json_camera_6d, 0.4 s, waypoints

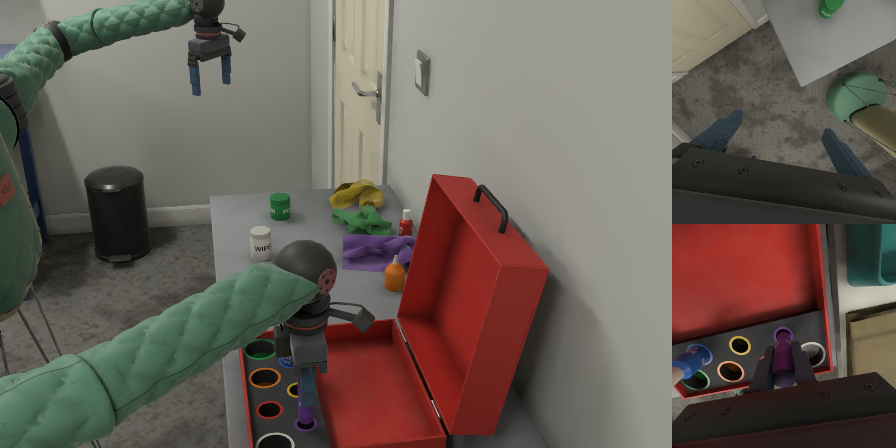R -45 252 1140, -1 90 44, 17 44 -88, 22. L -317 -355 1935, -1 90 45, -50 38 -78, 110. Base. Camera 831, 1 -90 -45
{"right": {"position": [-0.045, 0.252, 1.140], "rotation": [0.986, -0.065, 0.155, 0.167, 0.438, -0.883], "gripper": 0.022}, "left": {"position": [-0.317, -0.355, 1.935], "rotation": [0.863, 0.233, -0.448, -0.505, 0.380, -0.775], "gripper": 0.110}, "base": [0.000, 0.000, 0.000]}

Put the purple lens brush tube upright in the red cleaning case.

{"right": {"position": [-0.045, 0.257, 1.142], "rotation": [0.986, -0.065, 0.154, 0.167, 0.439, -0.883], "gripper": 0.019}, "left": {"position": [-0.317, -0.355, 1.935], "rotation": [0.863, 0.233, -0.448, -0.505, 0.378, -0.776], "gripper": 0.110}, "base": [0.000, 0.000, 0.000]}
